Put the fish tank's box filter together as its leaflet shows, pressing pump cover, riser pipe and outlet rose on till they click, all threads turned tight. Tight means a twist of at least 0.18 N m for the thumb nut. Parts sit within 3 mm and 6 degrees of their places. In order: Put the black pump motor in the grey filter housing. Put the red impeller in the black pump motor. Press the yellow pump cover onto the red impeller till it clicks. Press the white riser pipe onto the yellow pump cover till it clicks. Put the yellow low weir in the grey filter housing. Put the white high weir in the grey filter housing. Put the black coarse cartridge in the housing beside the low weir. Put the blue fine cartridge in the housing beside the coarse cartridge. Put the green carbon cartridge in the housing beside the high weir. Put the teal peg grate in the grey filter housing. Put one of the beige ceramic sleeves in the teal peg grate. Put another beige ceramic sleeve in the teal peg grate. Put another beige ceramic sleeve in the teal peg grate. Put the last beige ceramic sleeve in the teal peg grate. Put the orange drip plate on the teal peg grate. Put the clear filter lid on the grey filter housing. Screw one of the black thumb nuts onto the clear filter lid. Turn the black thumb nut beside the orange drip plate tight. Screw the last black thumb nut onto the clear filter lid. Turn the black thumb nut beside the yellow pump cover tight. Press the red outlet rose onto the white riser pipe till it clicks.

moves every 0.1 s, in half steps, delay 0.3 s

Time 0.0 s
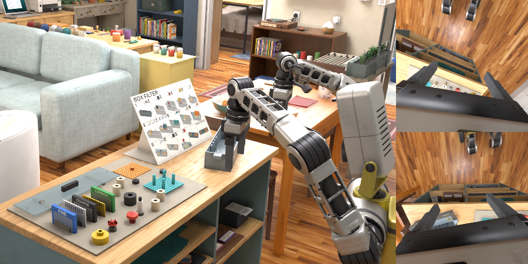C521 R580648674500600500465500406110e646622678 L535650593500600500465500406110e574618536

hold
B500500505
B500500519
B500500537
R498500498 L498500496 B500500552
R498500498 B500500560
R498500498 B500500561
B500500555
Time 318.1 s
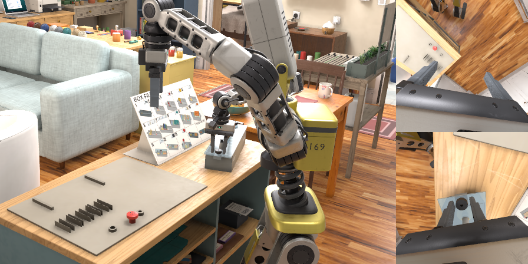C521 R530698719500600500402500519035e598628738 L479594555500600500500500400110e535569519

R500500500500392500500
R500500500500390500500e496490502
R500500500500390500500
R500500500500416500500
R500500500502460500500
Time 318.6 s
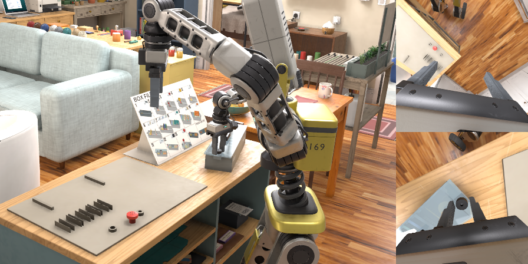C521 R530698719499600500441500419035e597624738 L479594555500600500500500400110e535569519

hold
R500500500500500500500
R500500500500500500465
hold
hold
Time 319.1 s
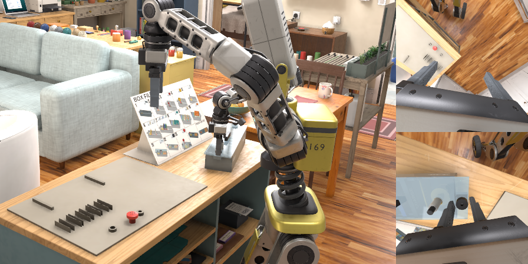C521 R530698719499600500496500400035e597622739 L479594555500600500500500400110e535569520

hold
R502500500500526500500e504510500
R502500500498568500500
R502500500498598500500e504510496
R500500500498608500500
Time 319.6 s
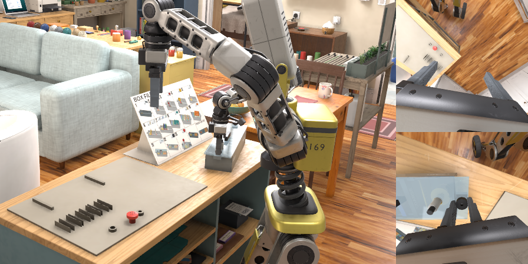C521 R530698719499600500494500400025e597622739 L479594555500600500500500400110e535569520

R500500500498610500500e502512498
R500500498498610500500e508518497
R500500498498610500500
R500500498498608502500e502510496
R500500498498608502500
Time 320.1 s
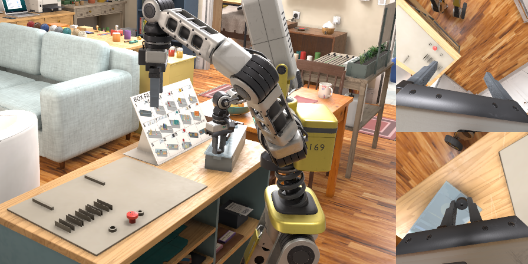C521 R530698719500600501423500437025e597625738 L479594555500600500500500400110e535569520

R498500498498610502500e504514496
R498500498498610502500e506520494
R498500498498608502500
R496500498500608502500e504516496
R496500500500610502500
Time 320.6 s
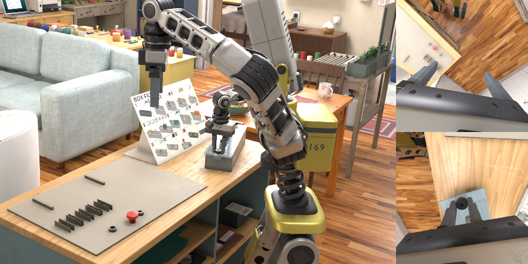C521 R530698719500600500410500544025e598628738 L479594555500600500500500400110e535569520

R496500500500610502500e506514496
R496500500500608502500e506520494
R496500500500608502500
R496500502500610502500e500514496
R496500502500610502500e506518494
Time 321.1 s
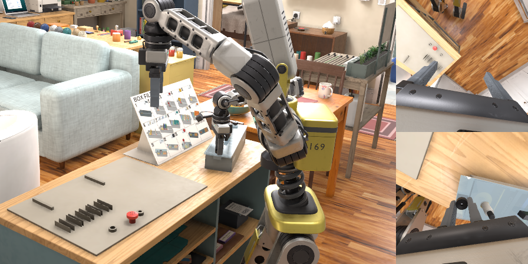C521 R531698719500600500481500598025e599632737 L479594555500600500500500400110e535569519

R496500502500610502500e505524492
R496500502500608502500
R496500504500608502500e502518494
R498500504500610502500e505524490
R498500504500610502500
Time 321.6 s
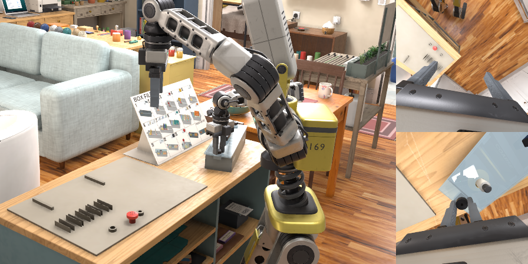C521 R531698719500600500574500567025e600637735 L479594555500600500500500400110e535569519

R498500504500610502500e505524490
R498500504500610502500e503530488
R500500504500610502500
R500500504500610500500e503528488
R500500504500584500500
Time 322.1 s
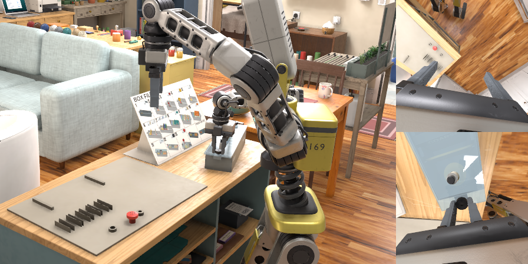C521 R530698719500600500592500462025e601642734 L479594555500600500500500400110e535569519

R500500502500542500500
hold
hold
R502500502500498500510
R502500502500498500509
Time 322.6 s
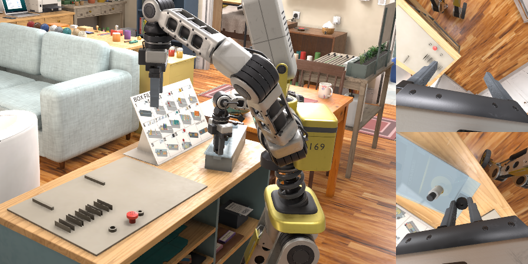C521 R530698719500600500546500411025e601648731 L479594555500600500500500400110e535568519

R500500500500500500500
hold
R500500500500492500500
R500500500500454500500e500490504
R500500500502414500500
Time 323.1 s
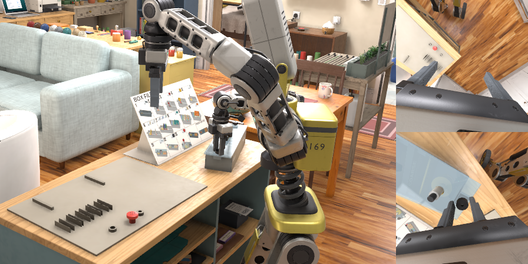C521 R530698719500600500546500411034e601648731 L479594555500600500500500400110e535569519

R500500500502394500500e499476510
R500500500500392500500
R500500500500392500500e497478508
R500500500500390500500e498482506
R500498500502390500500
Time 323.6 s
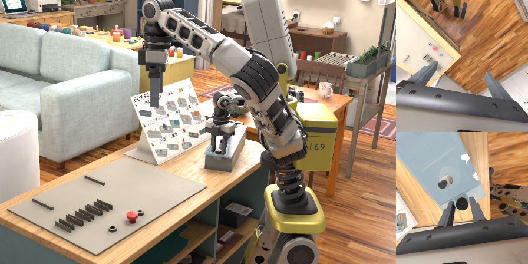C521 R530698719500600500585500448034e601644733 L479594555500600500500500400110e535569519

R500500500502392500500e498482506
R500500500500392500500
R498500502500390500500e498484506
R500500500500390500500
R500500500500392500500e500480506
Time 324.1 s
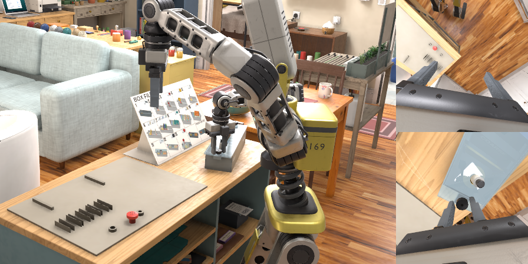C521 R530698719500600500584500555034e600638735 L479594555500600500500500400110e535568519

R500500500500392500500e500486504
R500500500500392500500
R500500500500390500500e496486504
R500500500502390500500
R500500500500392502500e500484502
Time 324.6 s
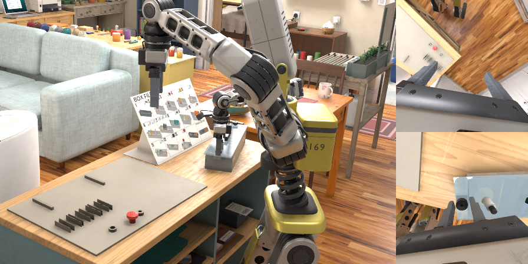C521 R530698719500600500496500600034e600634736 L479594555500600500500500400110e535569519

R500500500500392500500e500490502
R500500500500392500500
R500500500500390500500e498484504
R500500500500390500500
R500500500502390500500e500490502
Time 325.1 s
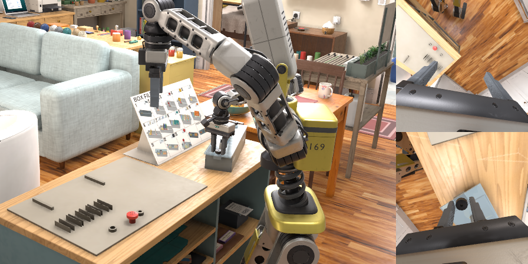C521 R530698719500600500412500548034e599629737 L479594555500600500500500400110e535569519

R500500500502392500500
R500500500500392500500e496492502
R500500500500392500500
R500500500500392500500e498490502
R500500500502390500500
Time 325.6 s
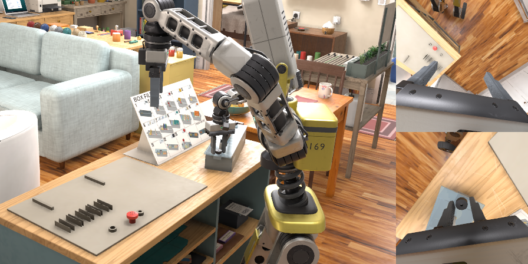C521 R530698719500600500414500450034e598626738 L479594555500600500499500400110e535568519

R500500500502398500500e498492502
R500500500500436500500
hold
hold
R500500500500500500465
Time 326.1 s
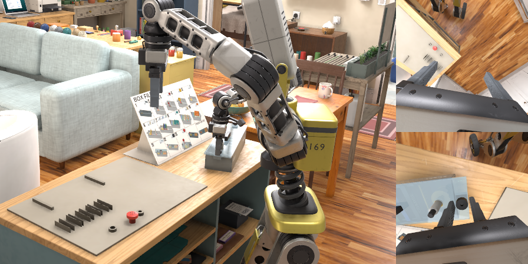C521 R530698719499600500492500400034e597623738 L479594555500600500500500400110e535569519

hold
hold
hold
R500500500500508500500
R500500500500546500500
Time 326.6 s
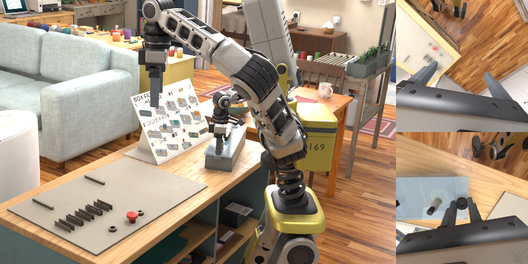C521 R530698719499600500496500400025e597623738 L479594555500600500500500400110e535569519

R500500500500584500500e502508500
R500500500500602500500
R500500500498606500500e502514496
R500500500498606500500
R500500498498606500500e506514496
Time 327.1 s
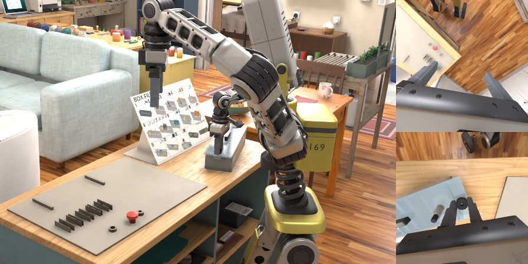C521 R530698719499600500455500411025e597623738 L479594555500600500500500400110e535569520

R500500498498608500500
R498500498498608500500e500514498
R498500498498606500500
R498500498498606500500e504518496
R498500498500606500500
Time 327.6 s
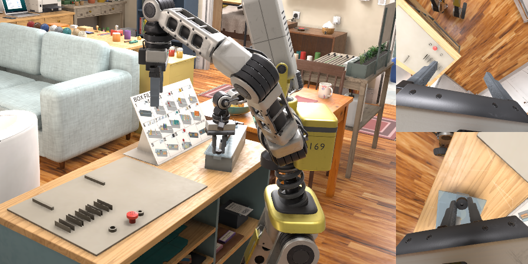C521 R530698719500600500402500480025e598626738 L479594555500600500499500400110e535568519

R498500498500606500500e502514498
R496500500498606502500
R496500500498608502500e502514496
R496500500500608502500e504516496
R496500500500606502500e504522494
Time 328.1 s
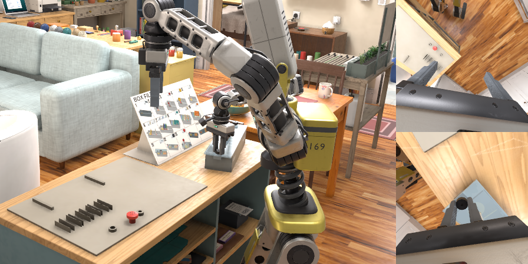C521 R530698719500600500431500572025e599630737 L479594555500600500500500400110e535568519

R496500500500606502500
R496500502500606502500e502514496
R496500502500606502500e500520494
R496500502500608502500
R496500502500608502500e504520494
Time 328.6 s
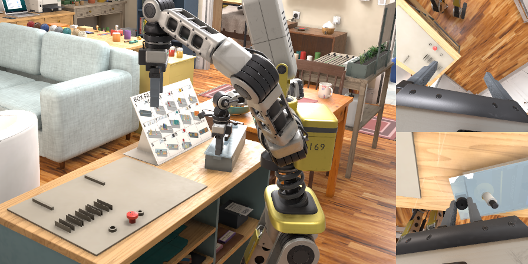C521 R531698719500600500524500597025e600634736 L479594555500600500500500400110e535569519

R496500502500606502500
R498500502500606502500e503520492
R498500504500600502500
R498500504500564502500e505516492
hold
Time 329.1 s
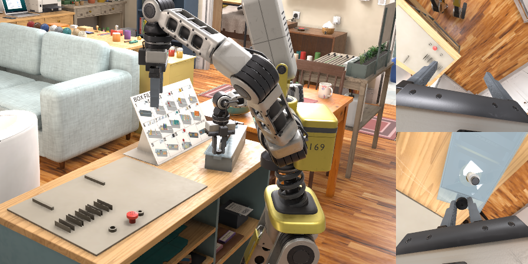C521 R530698719500600500597500523025e600639735 L479594555500600500500500400110e535569519

hold
hold
R498500504500522502500
R498500504500542502500
R500500504500550502500e505514492
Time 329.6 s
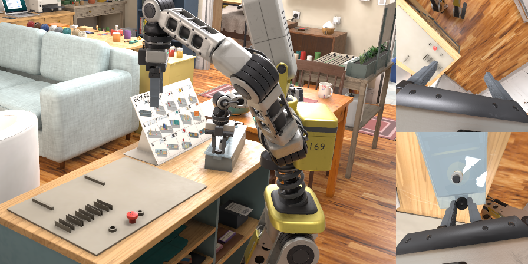C521 R530698719500600500599500485025e601642734 L479594555500600500500500400110e535568519

R500500504500550500500
R500500502502552500500
R500500502502552500500e500516494
R500500502500552500500
R500500502500550500500
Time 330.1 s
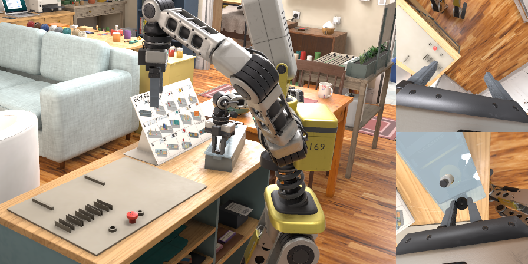C521 R530698719500600499586500449025e601644733 L479594555500600500500500400110e535569519

R500500502500538500500
R500500502500526500500
R500500500500490500500
hold
hold
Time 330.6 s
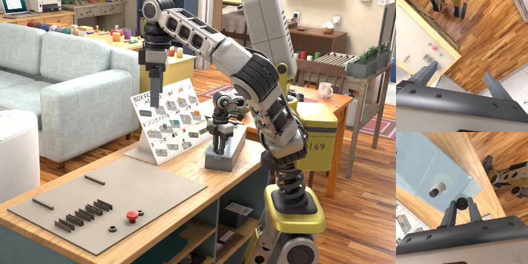C521 R530698719500600500561500421026e601646732 L479594555500600500500500400110e535568519

hold
hold
R500500500500498500510
hold
hold
hold
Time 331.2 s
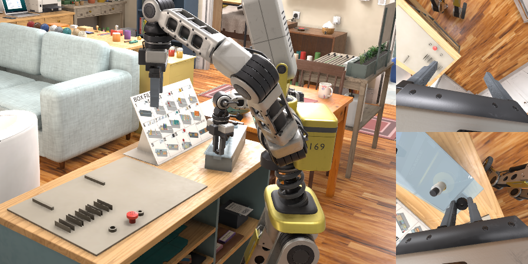C521 R530698719500600500564500423025e601645732 L479594555500600500500500400110e535568519

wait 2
R492476495e490504505
R483452491500498500503e475490518
R456452477500486500500e439468541
R429466460500474500500e399444556
R412486449500466500500e373426556
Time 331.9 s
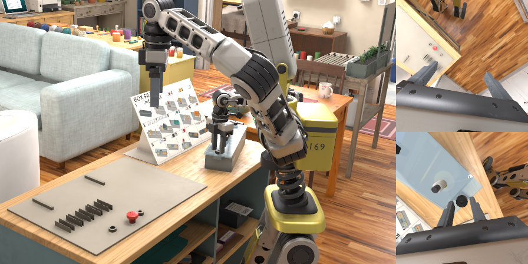C521 R529695718500600500564500423035e600646733 L479594555500600500500500400110e535569519

R412502441500462500504e362420541
R419510428500462500500
R426510418498462500503
R433512413498462500500
R439512409498462502503
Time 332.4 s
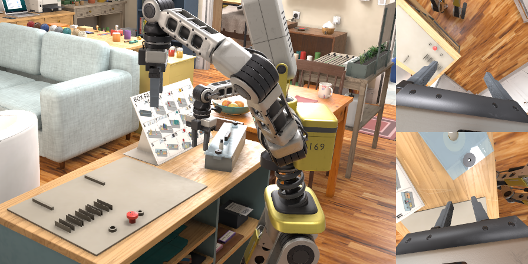C521 R511689708500600500581500441042e573630745 L479594555500600500500500400110e535569519

R443510407500462502500
R447510404500462502503
R449512402498464502500
R451512402498464500500
R451510404498462500500
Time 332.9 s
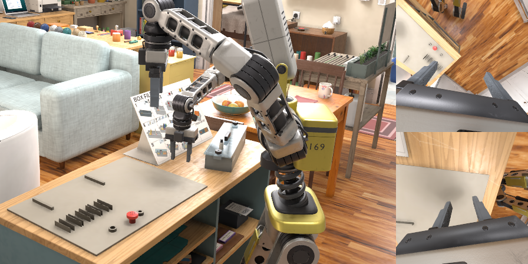C521 R492692681500600501597500477051e534617739 L479594555500600500500500400110e535569519

R451510404500462502500
R451510402500462502500
R451510402500462500503e437504411
R451510402498462500500e445506405
R451510404498462502500
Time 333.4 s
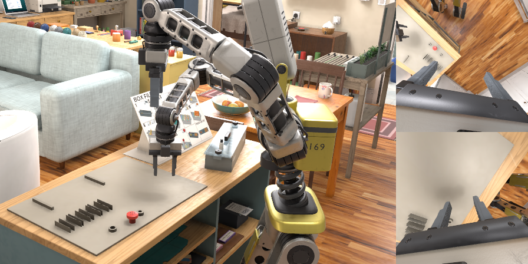C521 R479696654500600501599500512051e508616719 L479594555500600500500500400110e535569519

R451512404500464502500
R451512404500464502500
R455518410500468500500
R460524421500476502500
R472530448498488502500
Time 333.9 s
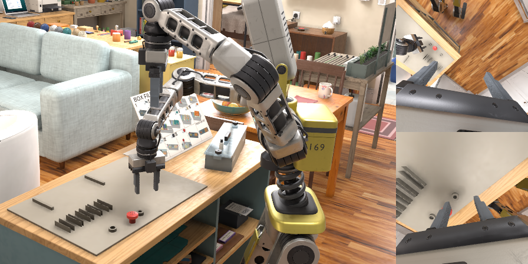C521 R466699627500600501589499546054e493619692 L479594555500600500500500400110e535569520

R484528473
R493520491
R496510498
hold
R498502500
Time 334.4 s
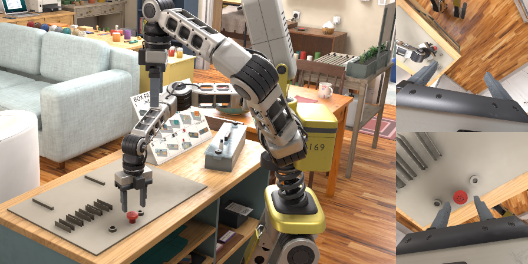C521 R458705612500600500581500559054e490627673 L479594555500600500500500400110e535569520

hold
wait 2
R498512502
R496524504
R498528502
R498526502
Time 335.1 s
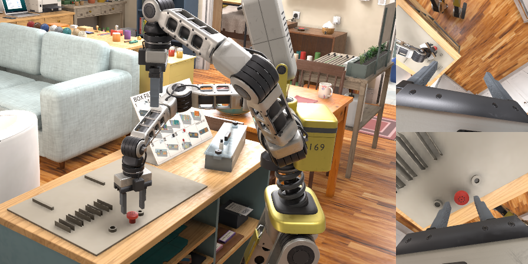C521 R458706611500600500581500558054e490628672 L479594555500600500500500400110e535569520

R500522500
R500516500
hold
hold
R500500500502500500460
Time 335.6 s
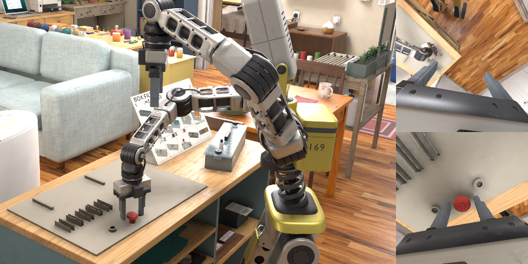C521 R457713612500600500581500558054e491632671 L479594555500600500500500400110e535569520

R500500500502500500460
R500500500500500500460
hold
hold
hold
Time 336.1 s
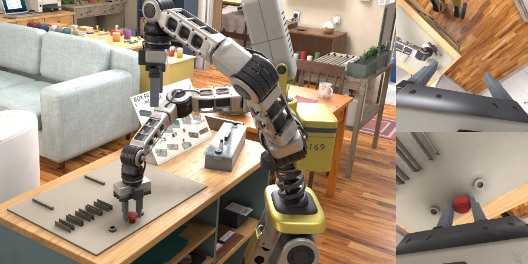C521 R457714612500600501581500558036e491632670 L479594555500600500500500400110e535569520

R504480506
R511460519
R523454546
R537460571
R545466588
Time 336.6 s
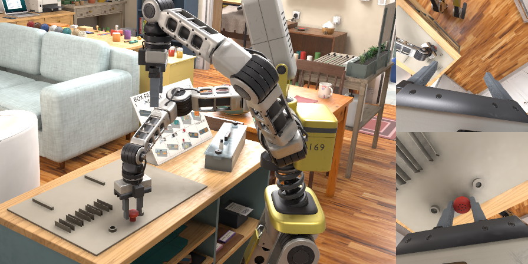C521 R458711613500600500581500558036e491631671 L479594555500600500500500400110e535569520

R549472596
R551476598e534466599
R551476598
R551476598
R550478600
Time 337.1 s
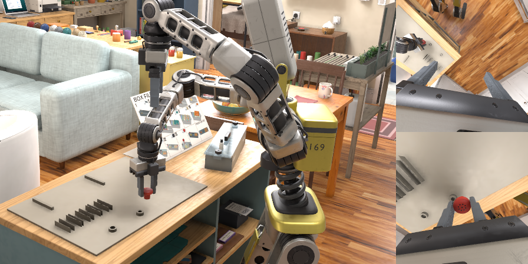C521 R469701634499600500581501558036e494622694 L479594555500600500500500400110e535569520

R550478600
R551476598
R551476598
R550478600e601496574
R550478600
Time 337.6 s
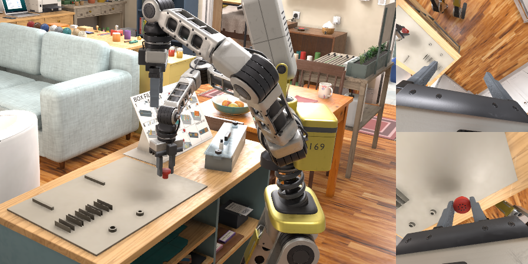C521 R482694661499600500581501558036e509616720 L479594555500600500500500400110e535569519

R551476598
R553476598
R555478597
R557476595
R561476593
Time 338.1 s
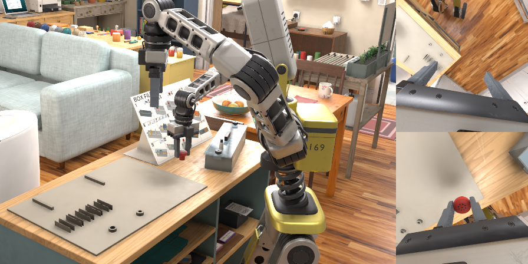C521 R496688688500600499581501558036e538617741 L479594555500600500500500400110e535569520

R565476591
R569478588
R574478584
R578480578e603526462
R575486572e595498461
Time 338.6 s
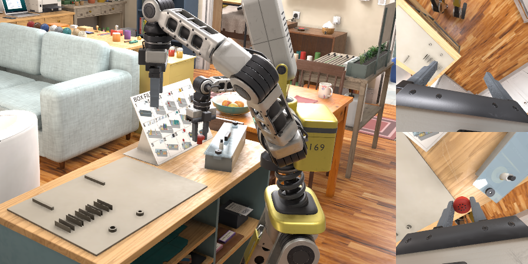C521 R512681712499600499581501558036e574630745 L479594555500600500500500400110e535569520

R567496565e581474464
R547510546e558478472
R524518524502498500500
R509516511
R504508504
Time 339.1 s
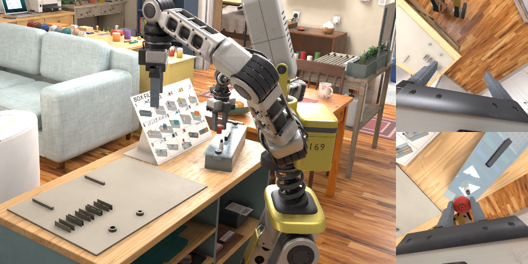C521 R531678731500600500581500558036e601634735 L479594555500600500500500400110e535569519

R500502502
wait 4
R500502500
R500508500
R502512498
R502512498
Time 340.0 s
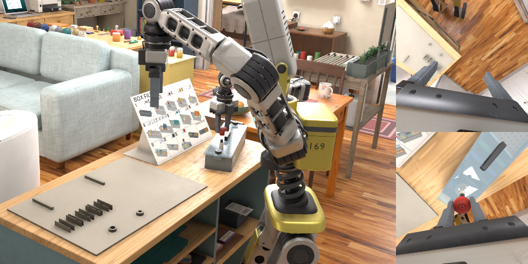C521 R533681733500600500581500559036e605633733 L479594555500600500500500400110e535568519

R500510500
R500510500
R500510500
R500510500
R500510500
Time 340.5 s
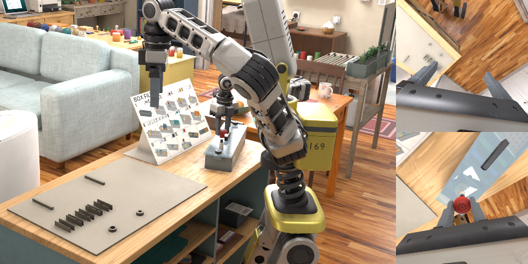C521 R534683733500600500581500559036e606633733 L479594555500600500500500400110e535568519

R500510500
R500512500
R500512500
R500510500
R500510500
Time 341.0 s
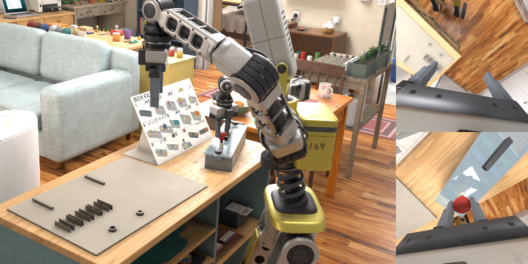C521 R534686733500600500581500559036e606633733 L479594555500600500500500400110e535568519

R500510500
R500512500
R500516502
R502520502
R500520502
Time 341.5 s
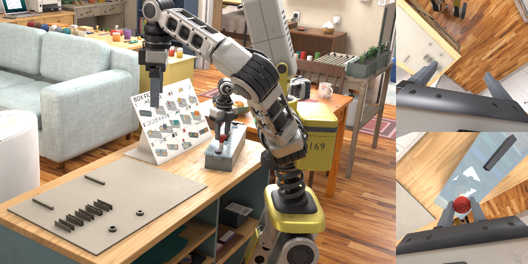C521 R534688733500600500581500559036e606632733 L479594555500600500500500400110e535568519

hold
R500516502e502508498
R500510502e500510498
R500506502
R500502502
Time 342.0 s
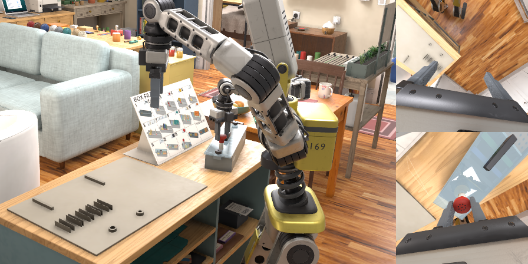C521 R534689733500600501581500559036e606632733 L480594554500600500500500400110e535568519

R500500500
hold
hold
R500500500500500500514
hold
hold
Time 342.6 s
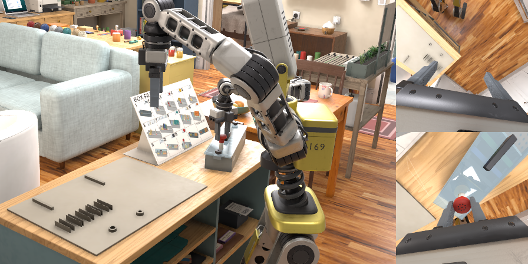C521 R534689733500600500581500559036e606633733 L479594555500600500500500400110e535569519

hold
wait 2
R500474500
R500446500500502500539
R505424490
R512416479500500500540e504468500
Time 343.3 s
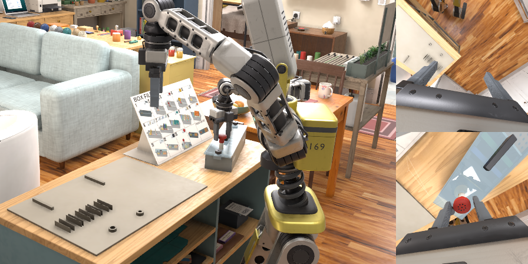C521 R534689733500600500581500559050e606633733 L479594555500600500500500400110e535568519

R516432469498498500521e508456497
R517456465e508466495
R510478479e504480496
hold
R500500500
